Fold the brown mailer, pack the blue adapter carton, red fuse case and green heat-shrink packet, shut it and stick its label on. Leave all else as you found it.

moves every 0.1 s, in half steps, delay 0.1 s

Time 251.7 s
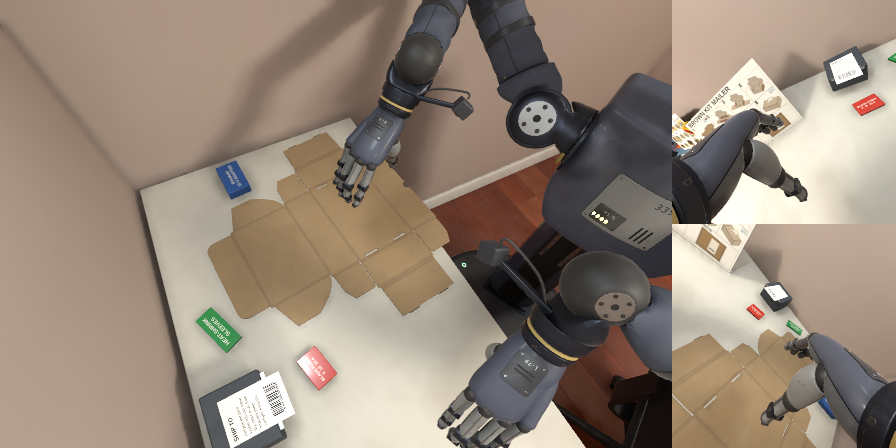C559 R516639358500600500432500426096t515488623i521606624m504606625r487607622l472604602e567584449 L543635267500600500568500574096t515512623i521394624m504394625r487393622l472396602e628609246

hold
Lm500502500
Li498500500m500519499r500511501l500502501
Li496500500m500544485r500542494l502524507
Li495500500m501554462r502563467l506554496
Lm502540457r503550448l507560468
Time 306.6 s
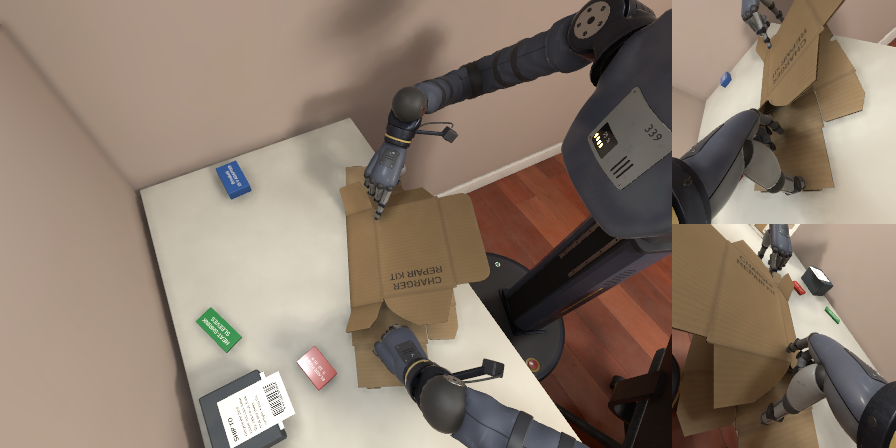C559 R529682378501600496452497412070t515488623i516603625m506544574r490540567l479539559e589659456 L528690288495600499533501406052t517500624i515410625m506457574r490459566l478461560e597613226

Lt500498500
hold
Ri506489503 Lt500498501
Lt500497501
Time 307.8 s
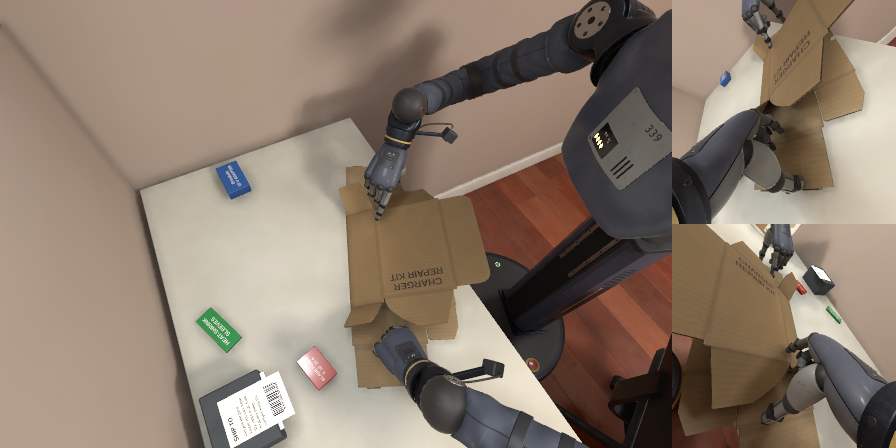C559 R530682378501600497453498412070t515488623i516602625m506544574r490540567l479539559e589660456 L528690288496600499533500406051t517499624i515409625m506457574r490459566l478461560e597613226

Lt498495501
Lt498494501i502503501
hold
Ri504489503
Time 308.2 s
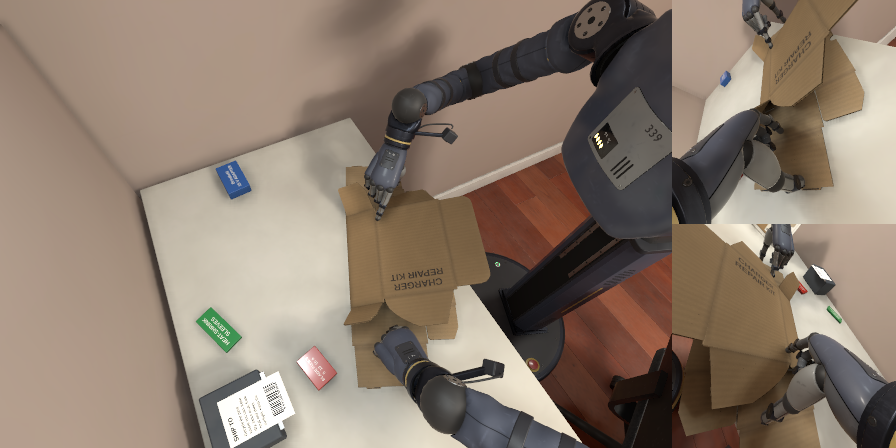C559 R530683378502600497453499412070t515488623i516602625m506544574r490540567l479539559e589660456 L528690288496600499533500406051t517498624i515409625m506457574r490459566l478461560e597613226

Li502503501
Lt498494501
Ri504490502 Lt498493501i502504501
hold
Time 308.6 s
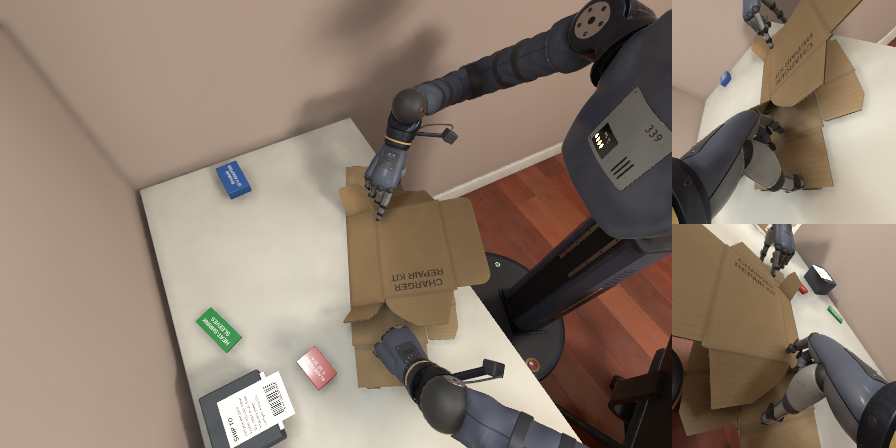C559 R530683378502600498453499412069t515488623i516601625m506544574r490540567l479539559e589660456 L528690288496600499533500406051t517498625i515409626m506457574r490459566l478461560e597613226

Lt497493500
Li502504500
Ri503490503
hold
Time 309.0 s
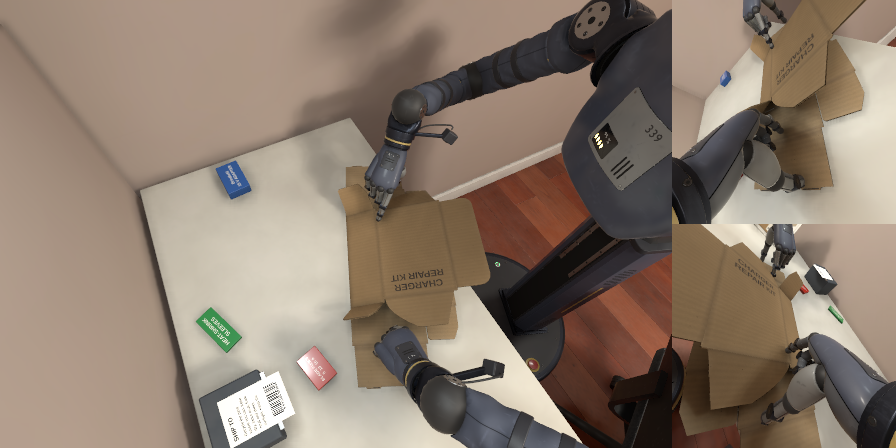C559 R530683378502600498453499412069t515488623i516601625m506544574r490540567l479539559e589660456 L529690288496600499533500406051t517498624i515408625m506457574r490459566l478461560e597613226

Li502505501
Ri503490502 Lt497492500
Ri503491502
hold
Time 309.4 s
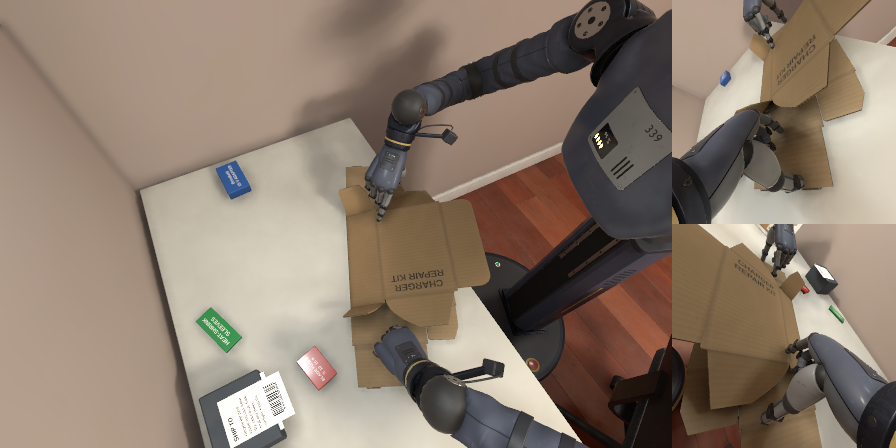C559 R530683378503600498453500412069t515488623i516600625m506544574r490540567l479539559e589660456 L529690288496600499533500406051t517498624i515408625m506457574r490459566l478461560e597613226

Ri502492502 Li502506501
hold
hold
Lt497491501i502507501
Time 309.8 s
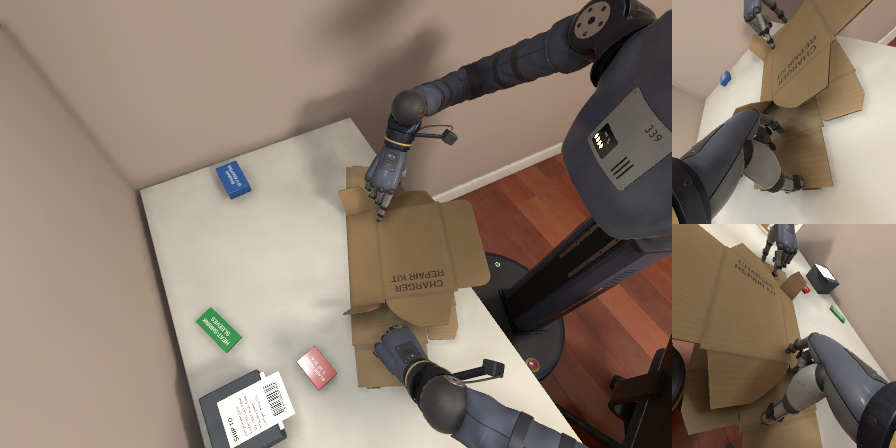C559 R530683378503600499454500411069t515488623i516601625m506544574r490540567l479539559e589660456 L529690288496600499533500406051t517498624i515408625m506457574r490459566l478461560e597613226

hold
hold
hold
Ri502491502
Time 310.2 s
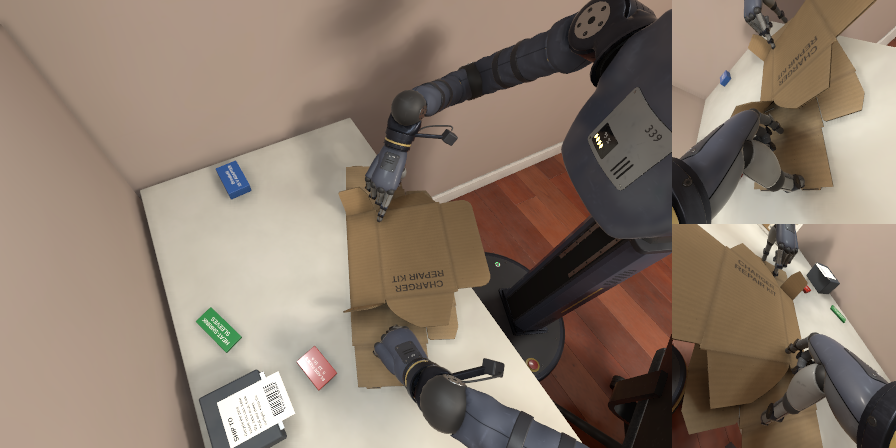C559 R530684378503600499454501411069t515488623i516601625m506544574r490540567l479539559e589660456 L529690288496600499533500406051t517498625i515408625m506457574r490459566l478461560e597612226

hold
Ri501492502
Ri501492502 Lt497490500i502508501
Lt496490500
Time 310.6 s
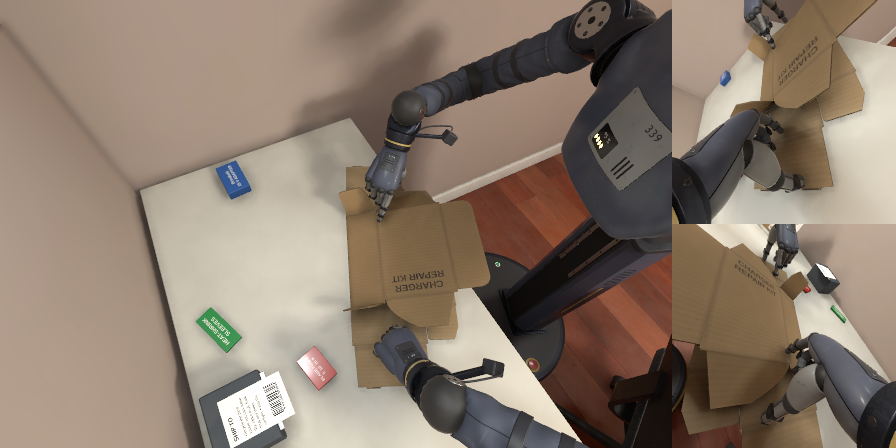C559 R530684378503600499454501411069t515488623i516600625m506544574r490540567l479539559e589660456 L529690288496600499533500406051t517498625i515408625m506457574r490459566l478461560e597612226

hold
hold
hold
R475476506494498494500 L503528497
R448446515484498490500
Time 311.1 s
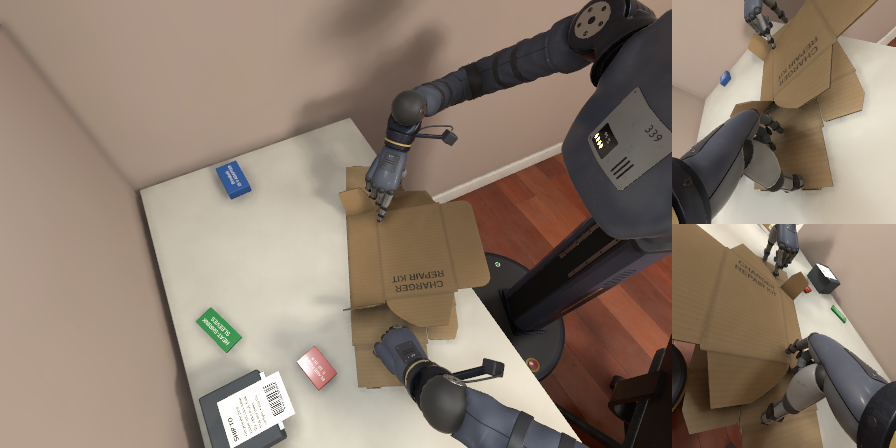C559 R529682378505600497454500411067t515488623i516596626m506544574r490540567l479539559e587659456 L529690288496600499533500406050t516497624i515408625m506457574r490459566l478461560e597613226

R423442517475500489500i500497500 Lt498491500i502509501
R413458518469502489500i499504499e468492479
R412476533472504492500i499511497
R420490552482506496500i499511497 L505524496
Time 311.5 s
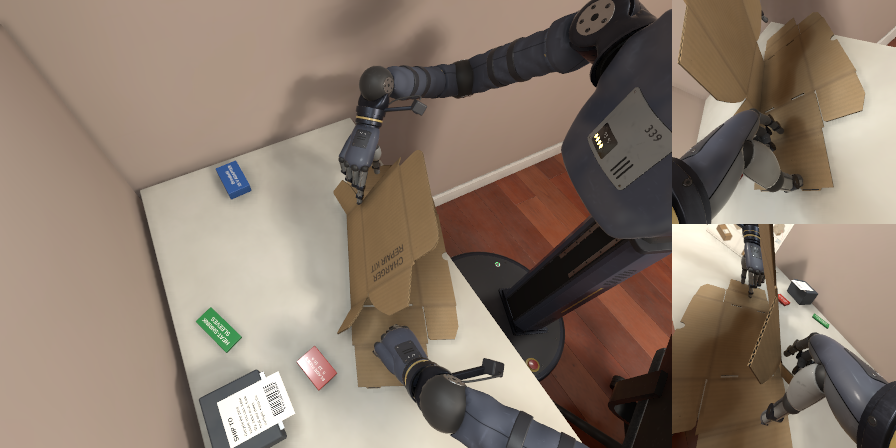C559 R513672383511597477453485413068t515488623i516598626m506544574r490540567l479539559e580656453 L528690288496600499533500406049t515496624i515409625m506457574r490459566l478461560e597613226

R440494568493506498500 L505500496t499492500i501509501
R461492580504506499500i499503499 L506474500496500499500
R481488589511504503500 L515462525494494508500t501502500
R495486588516502503500 L525468549492490515500t500507500i499495499
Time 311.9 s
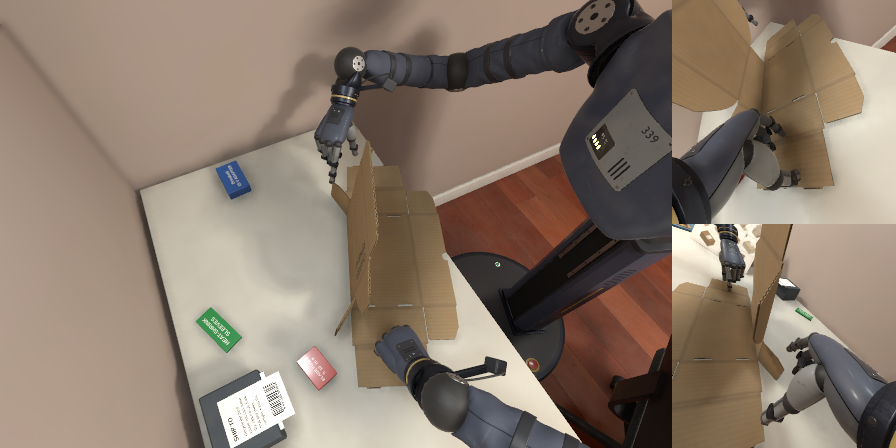C559 R503670400511597477450485415072t515488623i515605624m506544574r490540567l479539559e578651457 L530686290494600496535499406038t515490624i516418626m506457574r490459566l478461560e599610225

R502490556511500503500 L521482539496494512500t500507500i499492499
R500498519504500501500 L507494515499498504500
hold
L497504497500500500500
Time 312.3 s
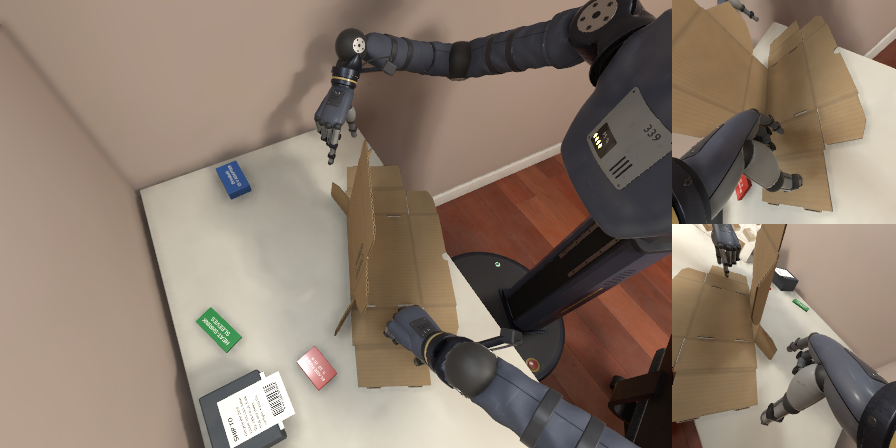C559 R503668407510598482449489414071t515488623i515605624m506544574r490540567l479539559e579648461 L532683295489599494538499407048t515496624i515410625m506457574r490459566l478461560e600609225

hold
hold
hold
hold
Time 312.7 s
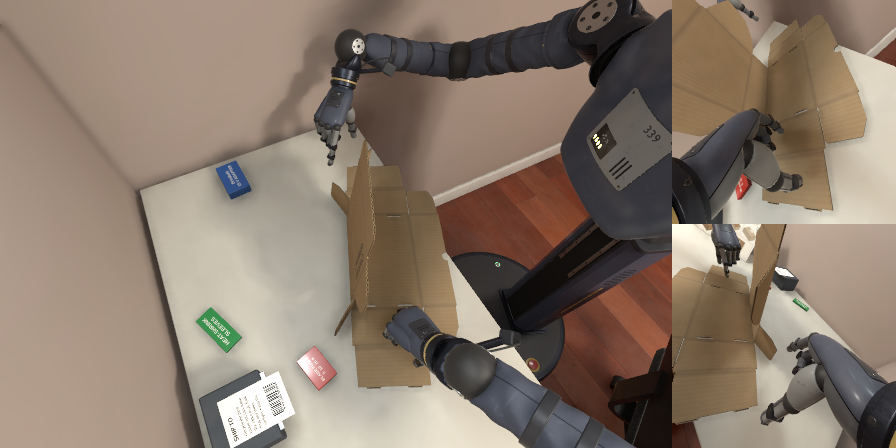C559 R503668407510598482450489414071t515488623i515605624m506544574r490540567l479539559e579648460 L532683295489599494538498407048t515496624i515410625m506457574r490459566l478461560e600609225

R501500497 L499502498
R504500501 L499502498
R505500503 L499502498
hold
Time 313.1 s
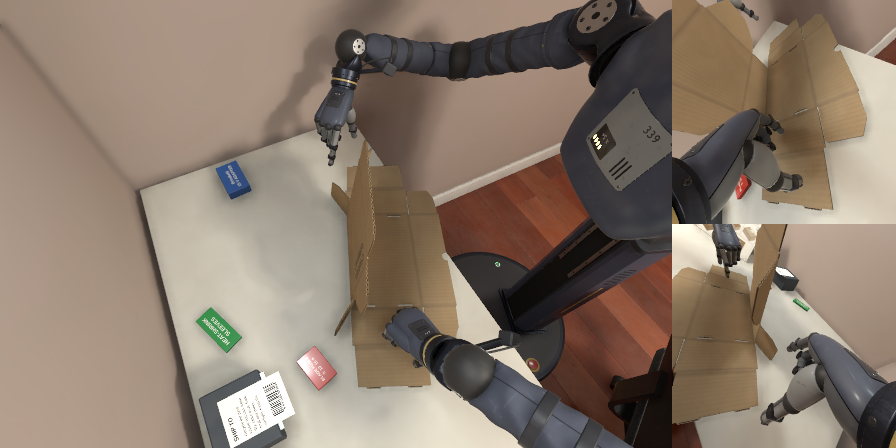C559 R504668407510598482450489414071t515488623i515605624m506544574r490540567l479539559e580648461 L532684294489599494538498407048t515496624i515410625m506457574r490459566l478461560e600609225

hold
hold
L500500500
hold
R500500500
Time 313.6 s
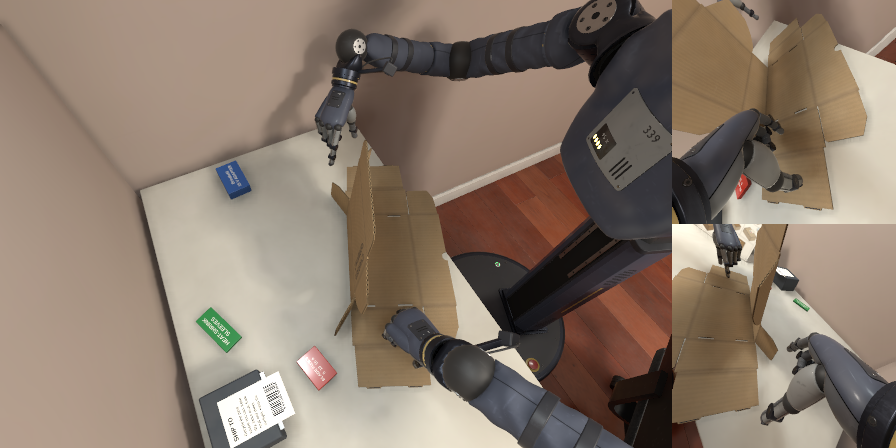C559 R504668407510598482449489414071t515488623i515605624m506544574r490540567l479539559e580648461 L532684294489599494538498407048t515496624i515410625m506457574r490459566l478461560e600609225

hold
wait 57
R543508490514500510500 L510500518503480501500t501499499i500503496
R584516481526498521500 L518500536507462502500t501494493i500512482
R604518476529496524500 L525498544509456501500t501489485i501511483
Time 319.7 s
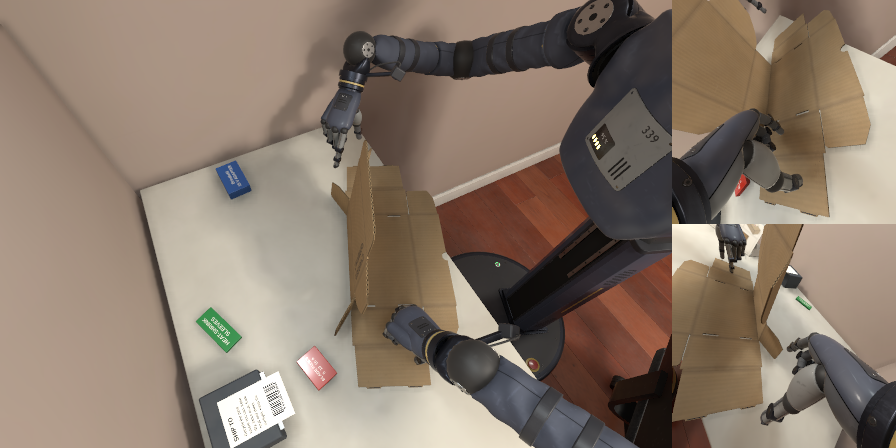C559 R512671406503600492451494413071t515488623i515605624m506544574r490540567l479539559e587650466 L533684298489599495550501414042t516494623i515417619m506457574r490459566l478461560e600609224

R599518474527496523500 L525498544509456501500t500490484i500503491
R581524465524494522500 L520500542509454503500t499497491i500501497
R560524457521492518500 L518502541509454503500t499500499i500501499
R529524442515488514500 L518500541511454503500t500496501i501506497m500500498r500500499l501500498
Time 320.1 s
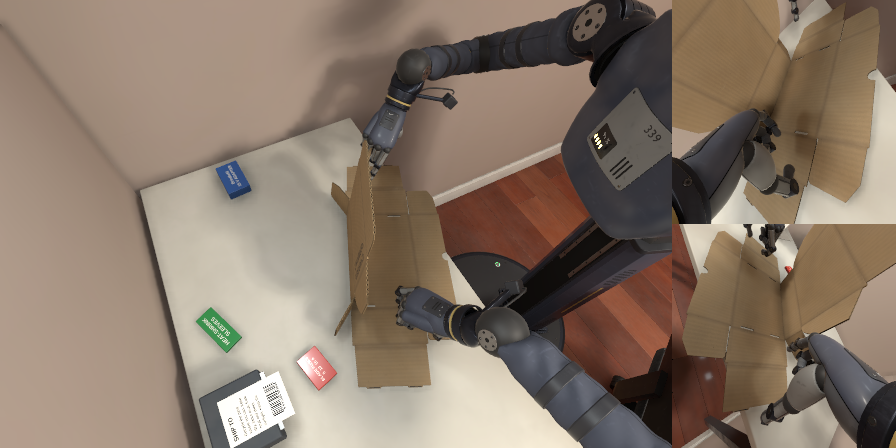C559 R529675399486598510455503411071t515488623i515605624m506544574r490540567l479539559e597651470 L539684308489599498576507435031t515485609i516422608m506457574r490459566l478461560e601617225

R504524429508484512500 L518500541509454503500t500497499i500501500m501500500r500501500l501500500e483542518
R484524421503482509500 L518500541509454503500t501493497i501505499m500500498r500500498l500500498
R474526416501480508500 L519500544509456503500t501501498i500497501m500500501r500500501l500500501
R469526413500480506500 L525504551508460504500
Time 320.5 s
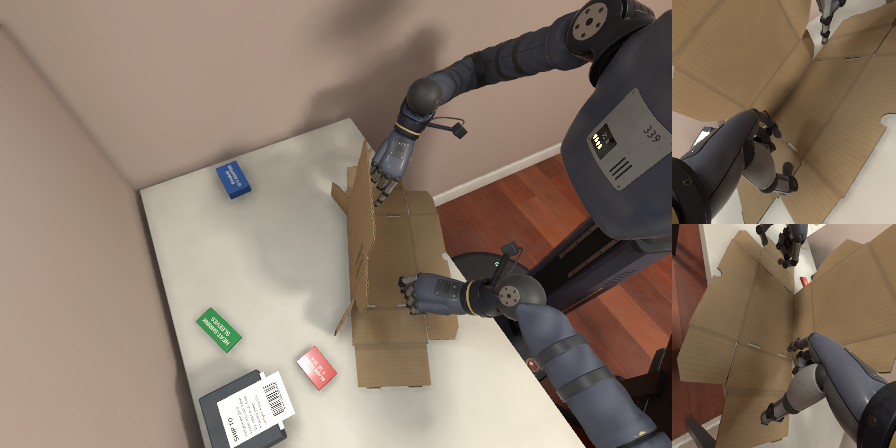C559 R527681382477597512467503406071t515488623i515605624m506544574r490540567l479539559e590658459 L543684317487599502593513465024t516480607i517426607m506457573r490460565l479461558e596627231

R469526413500480506500 L530508560506462504500
R471524413500480506500 L537512572504468505500
R474526420500480506500e470518434 L541514585502472506500e454588602
R482530451499488504500e489514460 L545518592501474508500e457588618
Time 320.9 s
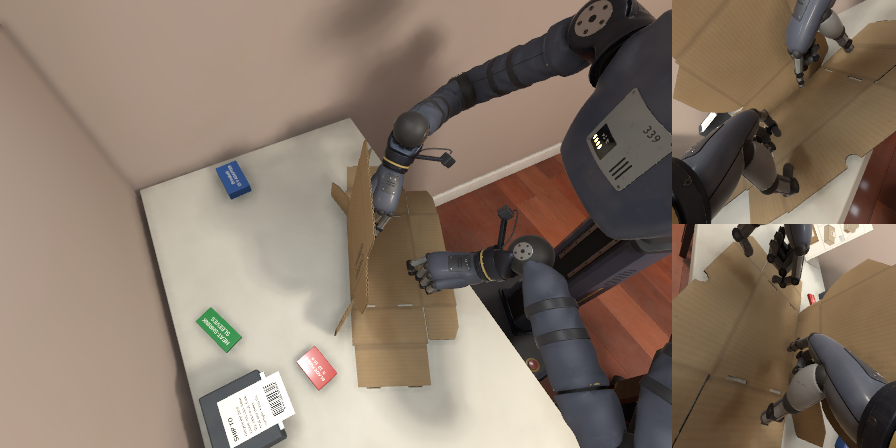C559 R520686363471595508481503402071t515488623i515605624m506544574r490540567l479539559e581662444 L550686333483599502598517491029t516483607i516422608m506457574r490460566l479461560e588645248

R491534484499496503500e506510487 L542518587499478509500
R496538501 L527510556499488504500
R497536503 L511502520498496501500
R499530503
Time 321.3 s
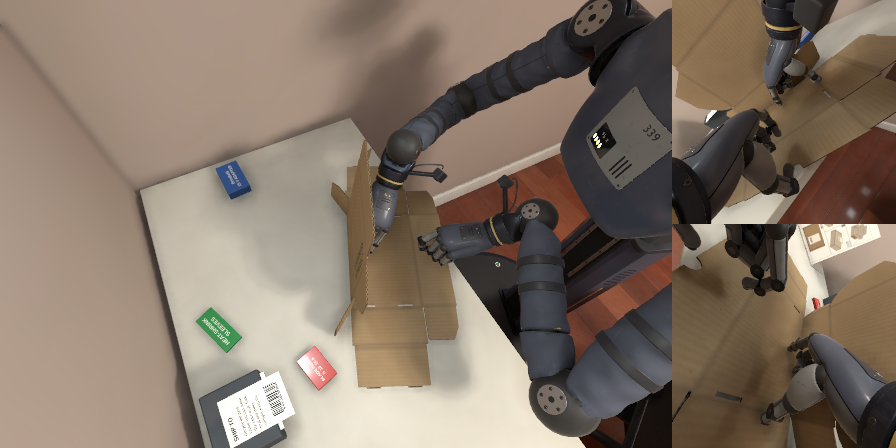C559 R519691361469595506483500401073t514487623i513606623m506544574r490540567l479539559e582663442 L556688345479598500598521501029t516483607i516422608m506457574r490460566l479461560e584656265

Ri502499501 L496504495
R495528504i504499501
Rt503502501
Rt503503501i505500501
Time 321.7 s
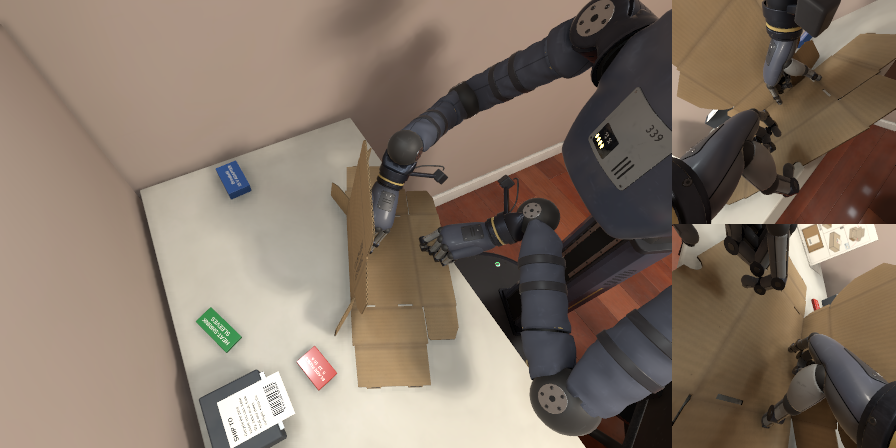C559 R519692360468595505483500401074t513486622i513606623m506544574r490540567l479539559e582664442 L557688345479598499598521501029t516483607i516422608m506457574r490460566l479461560e584656265

Rt503503501i505499501
Rt504503501i506499501 L493500498
L491500499
Rt504504502
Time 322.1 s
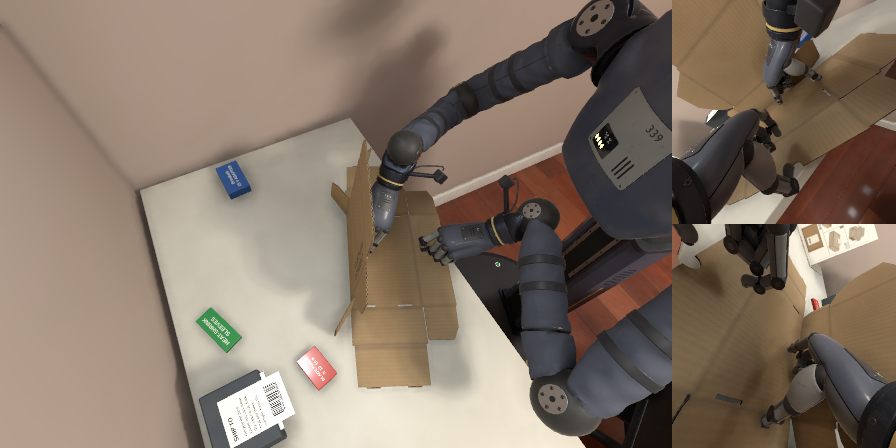C559 R518692360468595505483500401074t514485622i514605624m506544574r490540567l479539559e582664442 L556688345479598499598521501029t516483607i516422608m506457574r490460566l479461560e584656264

Rt504505502i506500501
hold
Rt504506502
L493506498
L491518499
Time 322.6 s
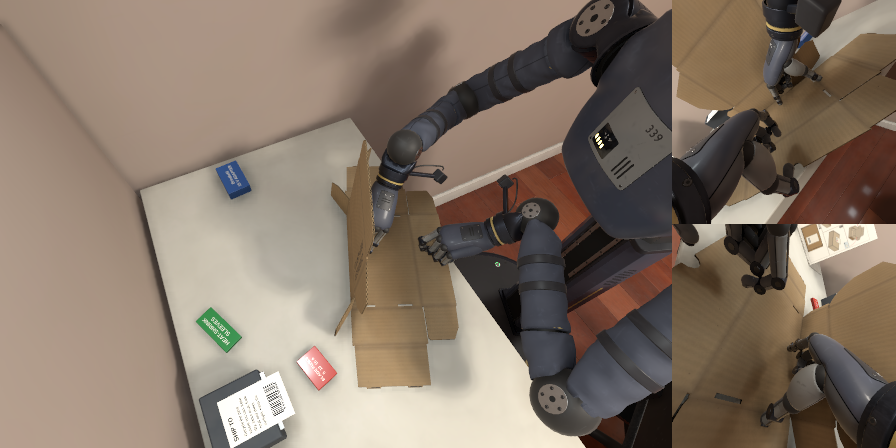C559 R518691361468595506483500402074t515486623i515606623m506544574r490540567l479539559e582664442 L556689345479598499598521501029t516483607i516422608m506457574r490460566l479461560e584656264

Rt504506502i506499501 L491526499
L491526499
L489522499
L483512499
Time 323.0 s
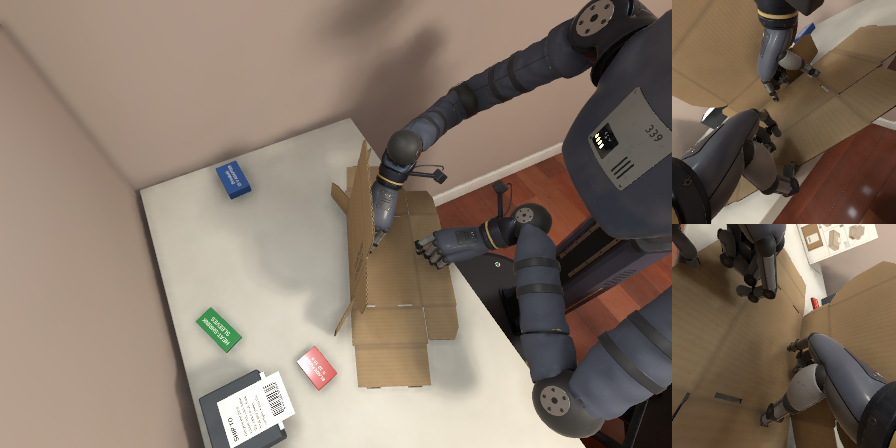C559 R518691361468595506482500402073t515487623i515606623m506544574r490540567l479539559e582664442 L555694345479598499598521501029t516483607i516422608m506457574r490460566l479461560e585657264

R503528503t503506501i505498501 L477504499
R509528503 L474504498t499500500
R513528502t504507501 L474502498
Rt506505501i507496502 L478498499501498502500
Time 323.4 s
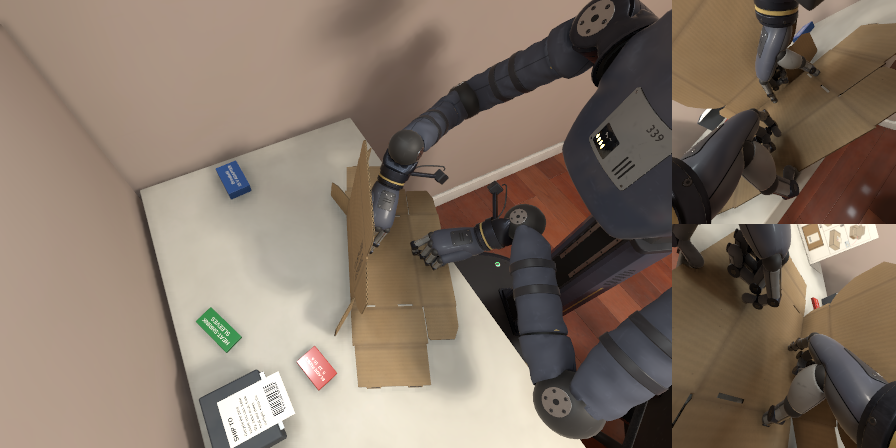C559 R519692361468594507482501402073t511489622i514609622m506544574r490540567l479539559e583664442 L553693345480598500598520500032t515487608i516422608m506457574r490460566l479461560e585656264

Rt508503501i507494503 L480492498t501496498
Rt510502501i507493503 L483488499t501495498
Rt511503501i508492503 L483482499t501494497e486490503
R507526502i508492503 L479472501501498504500t502493497
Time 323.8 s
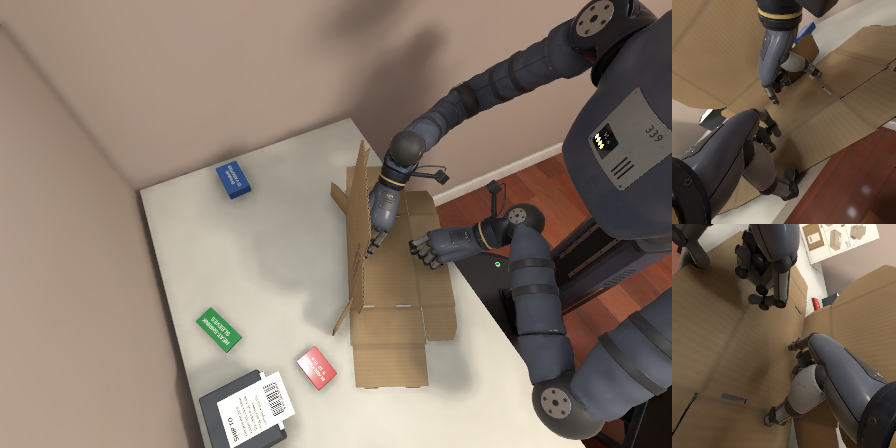C559 R519692361467594506482500402073t511488622i514609622m506544574r490540567l479539559e583664442 L552691344480598500598520500033t515487609i516422608m506457574r490460566l479461560e584655264

Rt512503501i508491503 L475462500501498508500t502492496
R503528503t513503501 L471456501501498515500t502492495
R501528502i508489504 L473460502499500517500t500499499
R499528503t512503501i506487505 L471460501499500522500t499503501
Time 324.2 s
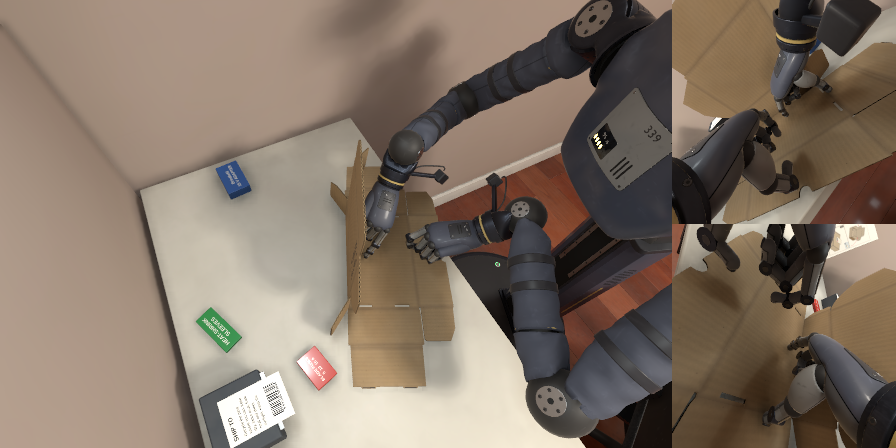C559 R518691361468594506483500402073t514488622i516608622m506544574r490540567l479539559e583664442 L546683345470596500596530501025t517479605i516422608m506457574r490460566l479461560e581653264

R497530503i506485505 L478464499499500517500t499504502e485486501
R499530504t509504501i504484505 L497468499e486488503
L519484494501500497500
L542516486501500491500
